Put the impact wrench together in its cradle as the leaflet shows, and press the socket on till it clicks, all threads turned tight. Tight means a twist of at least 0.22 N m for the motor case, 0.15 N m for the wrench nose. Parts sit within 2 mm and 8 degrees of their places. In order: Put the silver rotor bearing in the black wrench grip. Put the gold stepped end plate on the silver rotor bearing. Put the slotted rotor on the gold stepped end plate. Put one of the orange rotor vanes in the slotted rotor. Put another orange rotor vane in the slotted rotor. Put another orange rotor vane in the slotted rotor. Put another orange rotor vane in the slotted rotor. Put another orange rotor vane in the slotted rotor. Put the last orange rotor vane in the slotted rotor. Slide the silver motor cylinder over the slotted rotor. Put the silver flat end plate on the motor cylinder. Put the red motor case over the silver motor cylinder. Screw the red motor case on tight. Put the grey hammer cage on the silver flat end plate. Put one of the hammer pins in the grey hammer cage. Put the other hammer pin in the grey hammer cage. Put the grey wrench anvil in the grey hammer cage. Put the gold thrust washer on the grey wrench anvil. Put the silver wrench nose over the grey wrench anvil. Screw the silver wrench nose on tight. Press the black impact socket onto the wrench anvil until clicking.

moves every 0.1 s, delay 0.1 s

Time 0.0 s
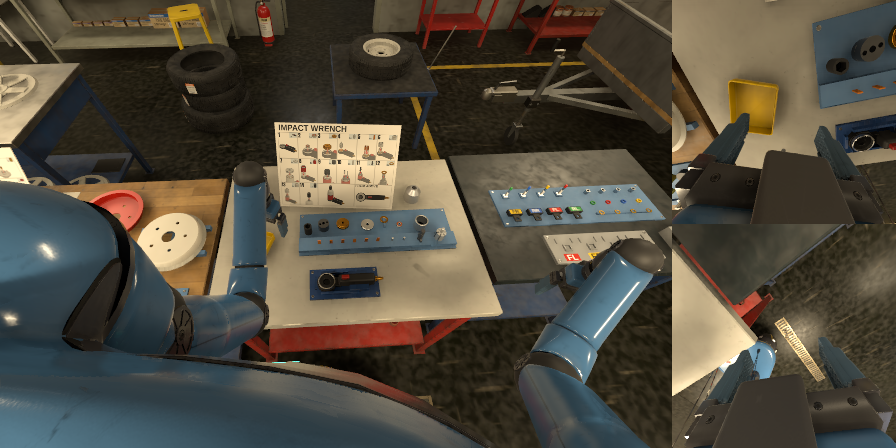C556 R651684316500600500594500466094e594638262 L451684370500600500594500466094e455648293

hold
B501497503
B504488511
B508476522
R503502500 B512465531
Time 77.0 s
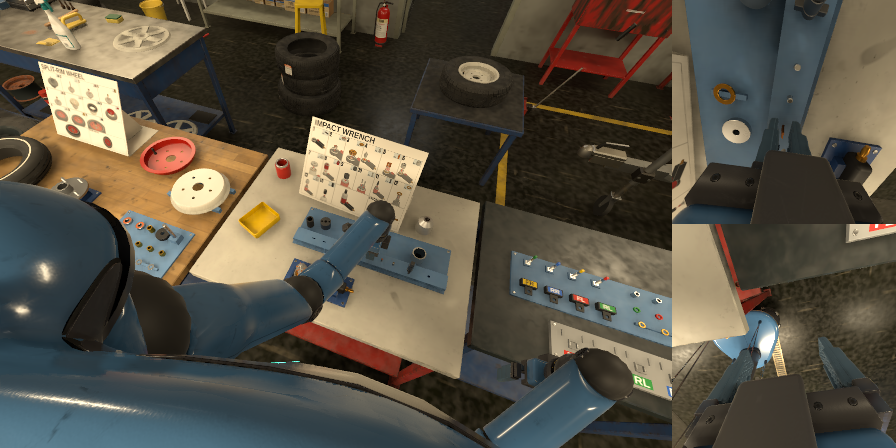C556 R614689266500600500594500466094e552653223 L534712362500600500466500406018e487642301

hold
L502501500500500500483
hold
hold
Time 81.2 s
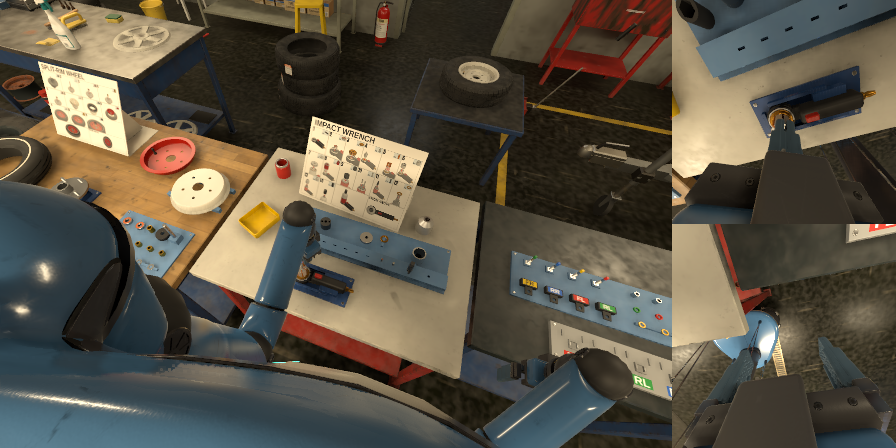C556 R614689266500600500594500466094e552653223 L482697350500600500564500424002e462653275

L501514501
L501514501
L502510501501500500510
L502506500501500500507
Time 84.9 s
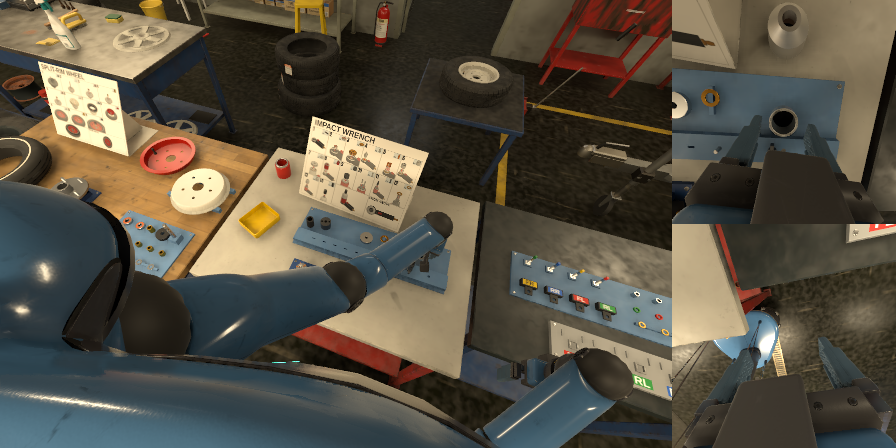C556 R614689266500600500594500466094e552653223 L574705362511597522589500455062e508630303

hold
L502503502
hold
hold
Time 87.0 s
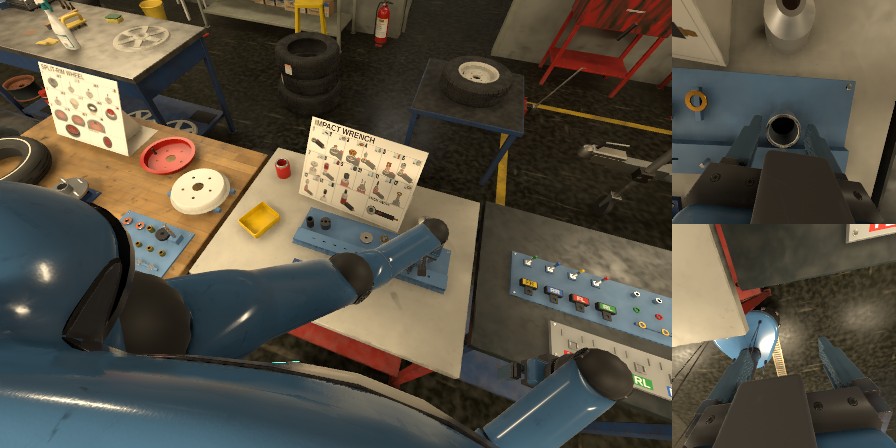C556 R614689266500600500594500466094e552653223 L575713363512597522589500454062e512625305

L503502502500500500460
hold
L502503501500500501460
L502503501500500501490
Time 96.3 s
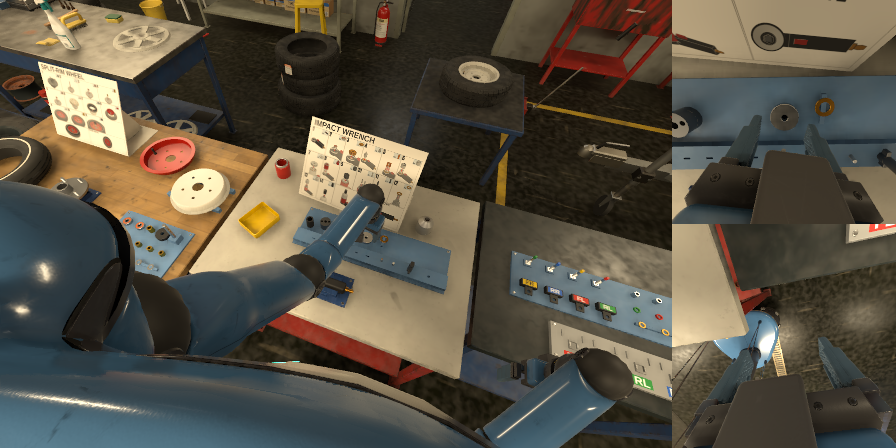C556 R614690265500600500594500466094e552653223 L531711381505600508585500447062e488636311

L501506501
L501505502
hold
hold
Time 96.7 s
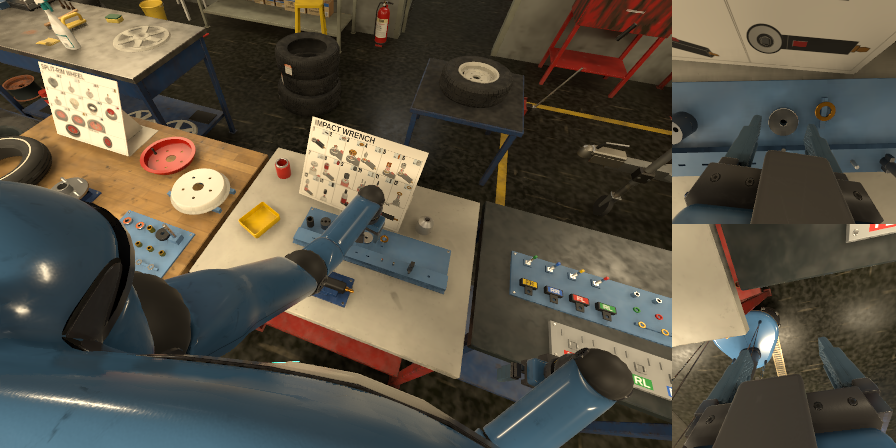C556 R614689266500600500594500466094e552653223 L532713382506599508585500447062e489635312

hold
hold
L502502501
hold
L502502501
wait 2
L501511501
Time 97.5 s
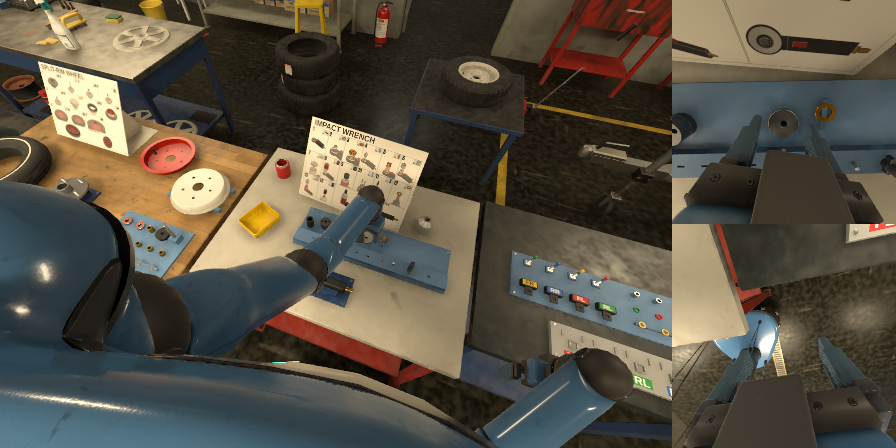C556 R614689266500600500594500466094e552653223 L532713382506599508585500447062e489634312

L501519500
L501515501
hold
hold
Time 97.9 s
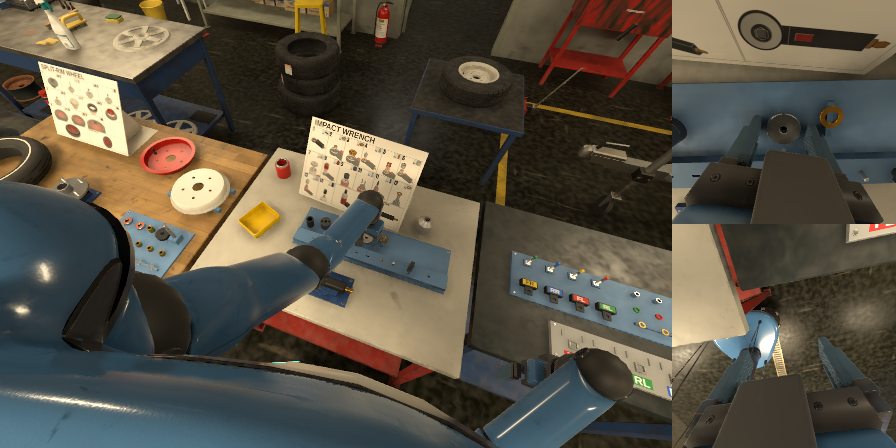C556 R614689266500600500594500466094e552653223 L532718382506600508585500447062e490633314

L502501501500500500460
L502502501500500501460
L502502501500500501460
L502502501500500500500
L501502501500500500460
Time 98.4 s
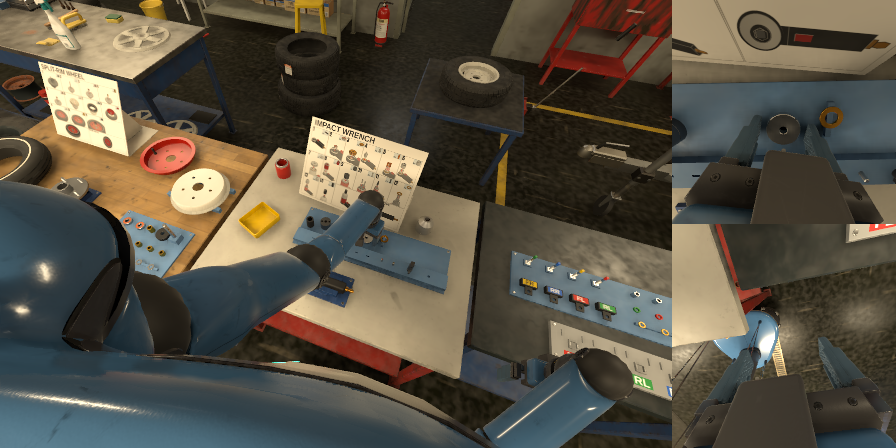C556 R614689266500600500594500466094e552653223 L532718382505600508585500447060e491633314

L501501501500500500460
L501501501500500500490
L502502501500500500490
L502502501500500500490
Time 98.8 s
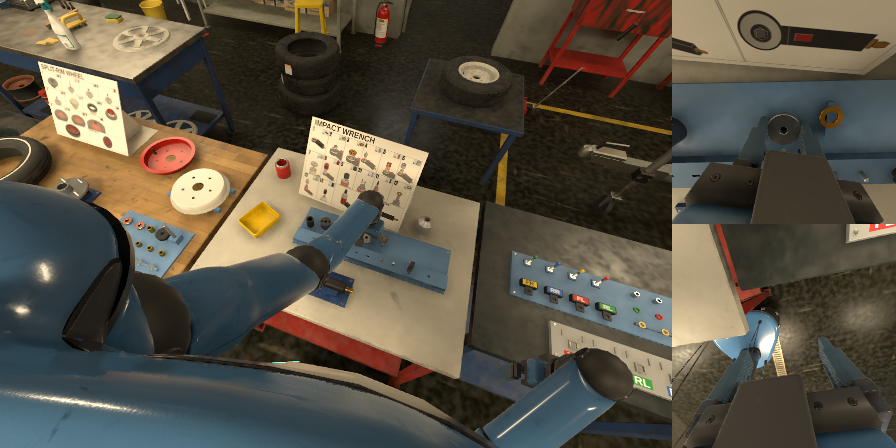C556 R614689266500600500594500466094e552653223 L532718382505599509585500447044e490633314

hold
hold
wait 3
L495490497
L487479492
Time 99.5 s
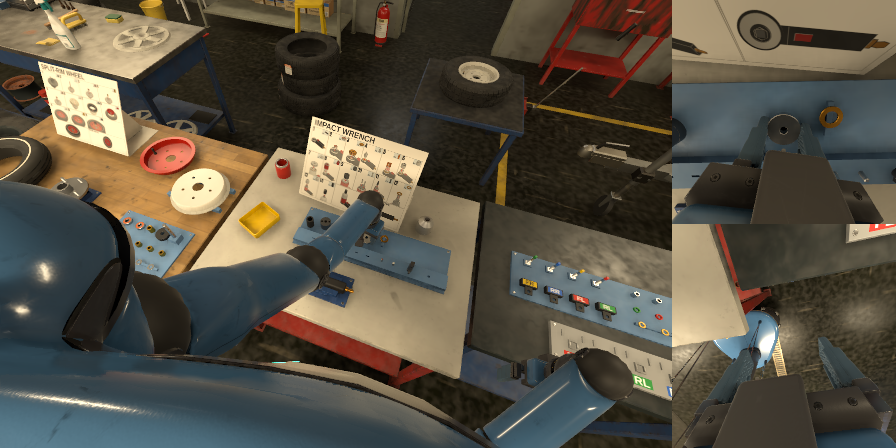C556 R614689265500600500594500466094e552653223 L532717382505599509585500447044e490633314

L478475485
L469475479
L460477473
L454478469
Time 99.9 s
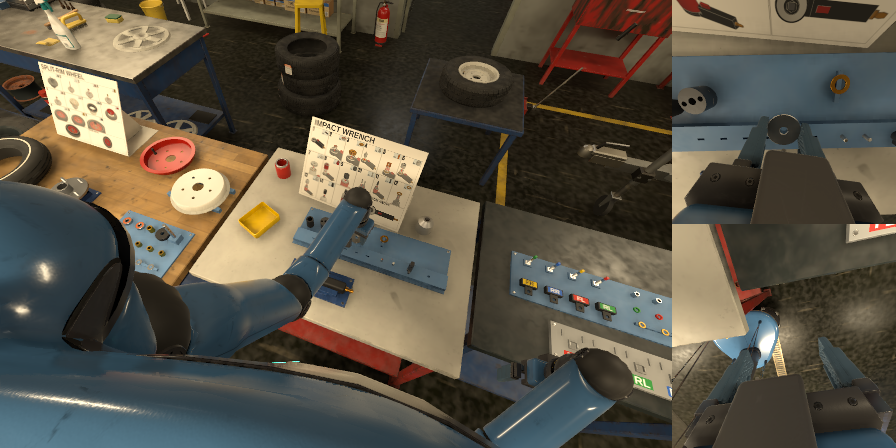C556 R614689266500600500594500466094e552653223 L520706374506599509585500447044e481643302

L452479468
L452481468
L452484467
L453487468
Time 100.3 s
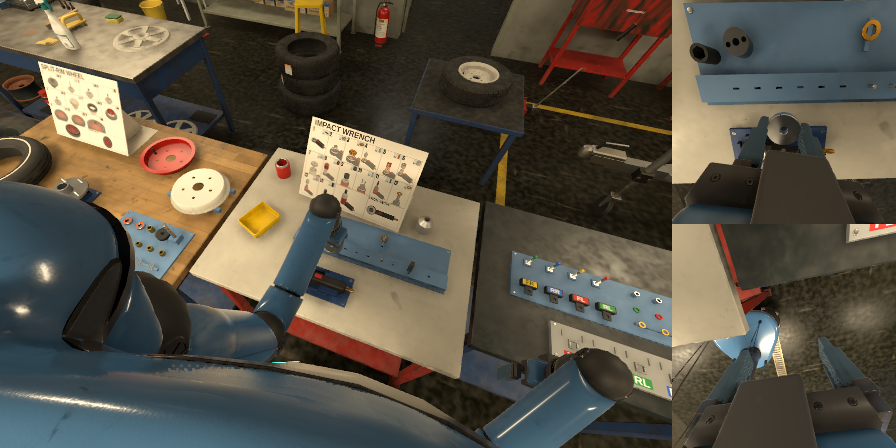C556 R614689266500600500594500466094e553653223 L498696360506599509584500447044e468651284

L458492472
L465497476
L475501482
L484503489
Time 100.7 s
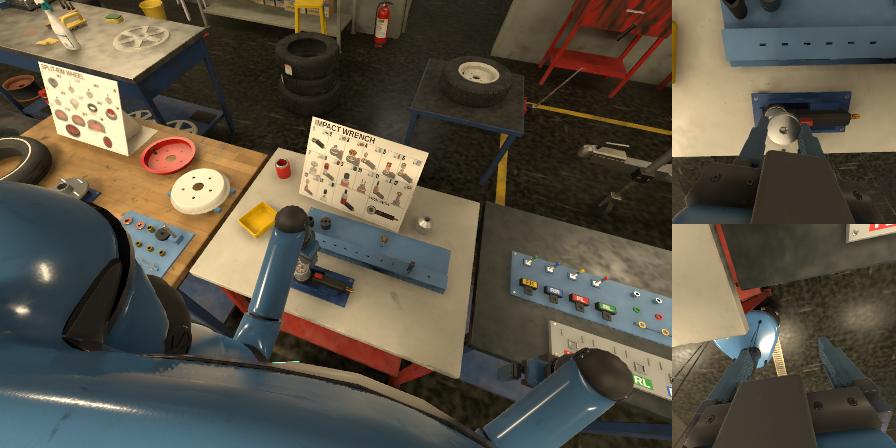C556 R614689266500600500594500466094e553653223 L481693348506599509585500447044e461653269

L493504495
L499505499
L501505501
L501504502
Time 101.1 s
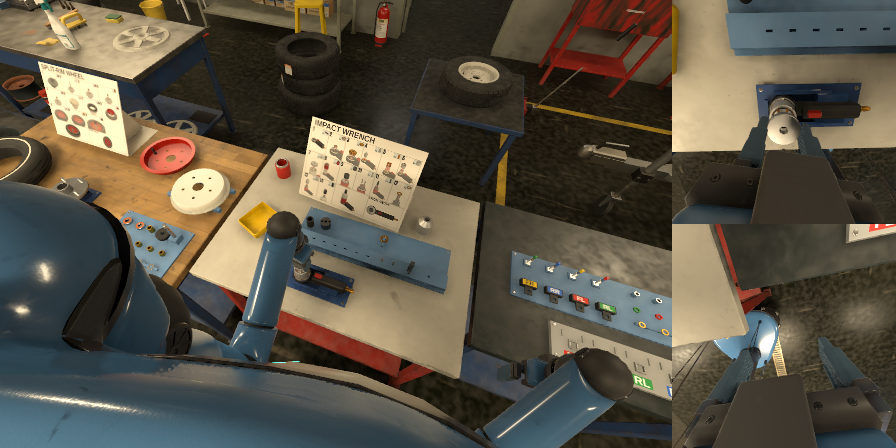C556 R614689266500600500594500466094e552653223 L477694346506599509585500447044e459653265

hold
L502501501
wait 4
L501502500
L501503500
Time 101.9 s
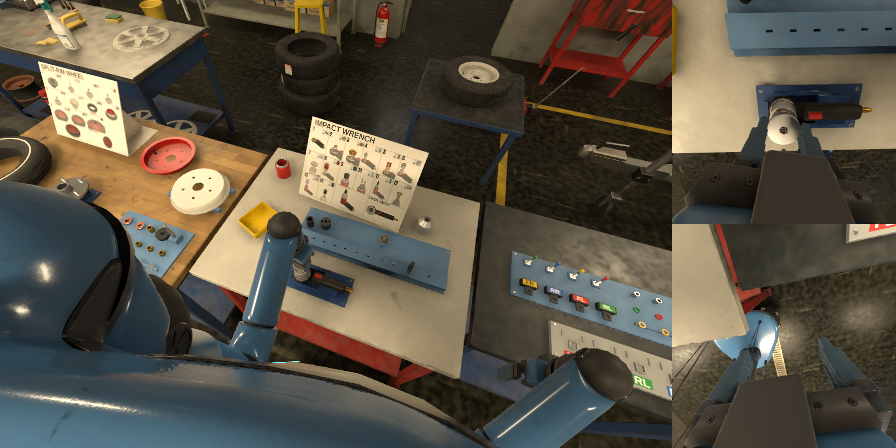C556 R614689266500600500594500466094e552653223 L477695346506599509585500447044e459653265

L501504500
L502505501
L502505501
L502504501
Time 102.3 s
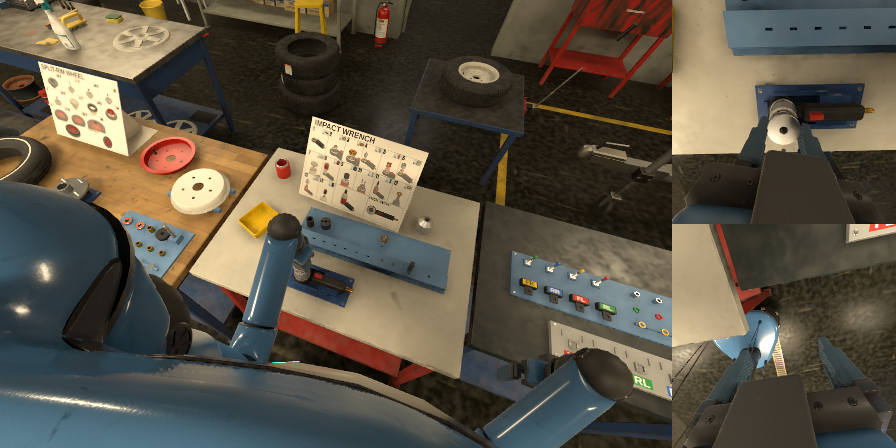C556 R614689266500600500594500466094e552653223 L477697346505599509585500447044e459653265

hold
L501501500
hold
hold
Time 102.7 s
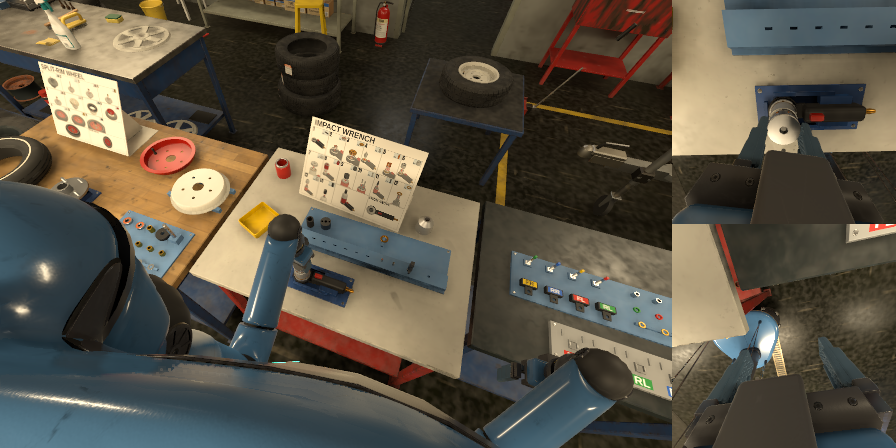C556 R614689266500600500594500466094e552653223 L477697346506599509585500447044e459653264

hold
L502506501
L502512501
L501512500
L501508500500500500510
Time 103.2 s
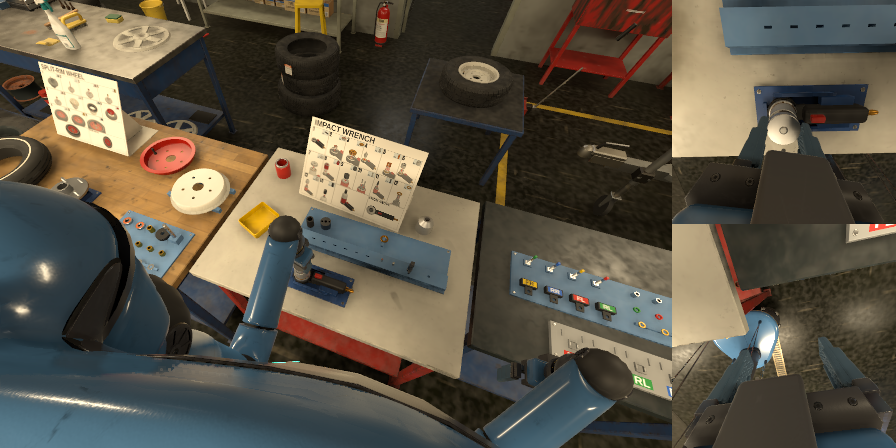C556 R614689266500600500594500466094e552653223 L477700346505599509585500447044e459653264

L501504501500500500507
L502502501
hold
hold
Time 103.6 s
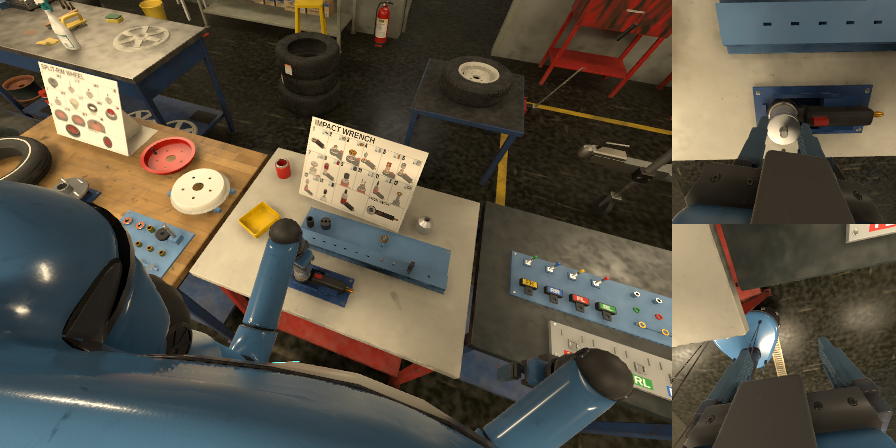C556 R614689266500600500594500466094e552653223 L477702346506599509585500447046e459653264

L501501500
hold
hold
hold
hold
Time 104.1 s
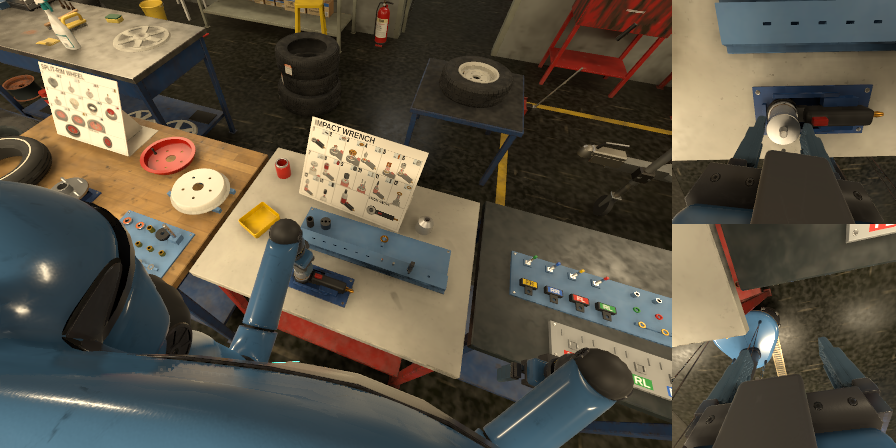C556 R614689266500600500594500466094e552653223 L477702346506599509585500447051e459653264

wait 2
L502486501
L501472502500500500526
L500469508500499500500
L498472517501497499500
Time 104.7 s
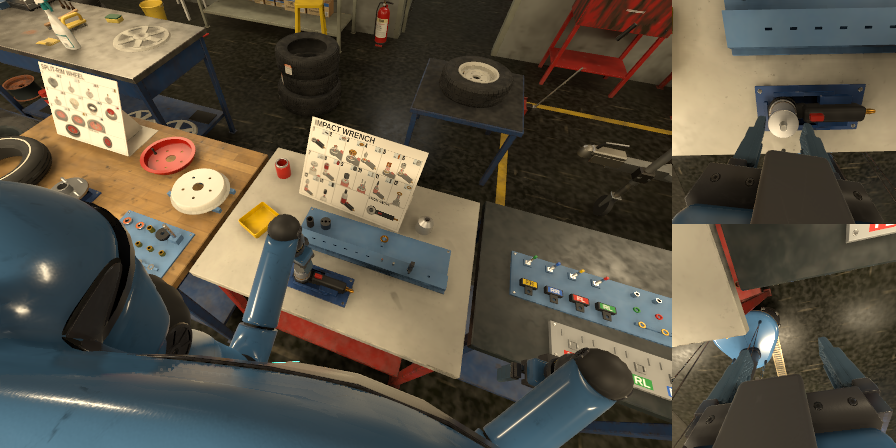C556 R614689266500600500594500466094e552653223 L477696346506599509585500447051e459653265

L495474529503496498500
L492476539504495498500
L490478549506493498500
L488478557507491497500
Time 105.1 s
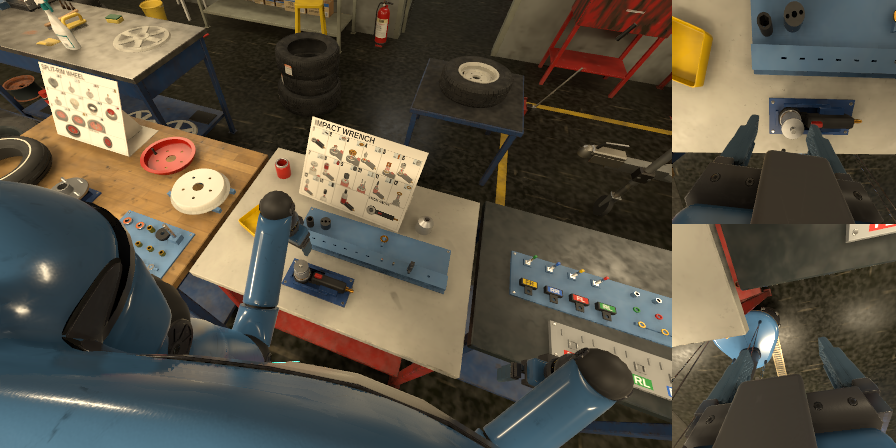C556 R614689266500600500594500466094e552653223 L474683358508599513587500452076e461653276

L487479559507491497500
L488479559507491497500
L488479559508491498500
L488480559508491498500
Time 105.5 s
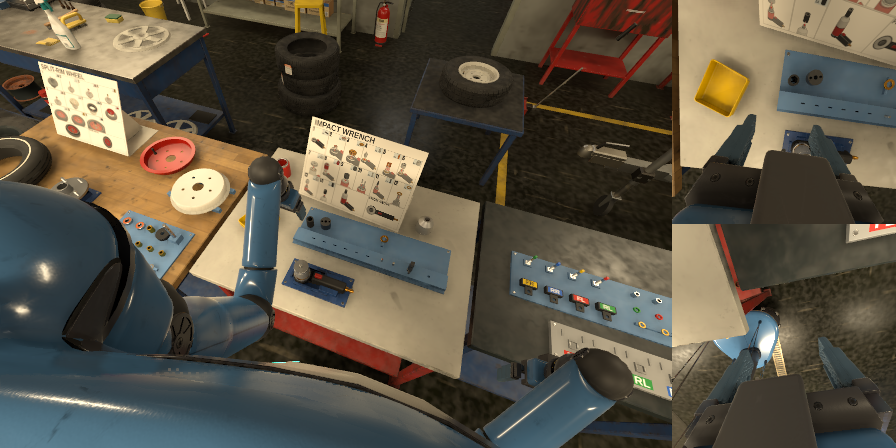C556 R614689266500600500594500466094e552653223 L469674383510596524593500464077e461648295

L487480559508492498500
L487480559508492498500
L488481559509491498500
L488481559509491499500
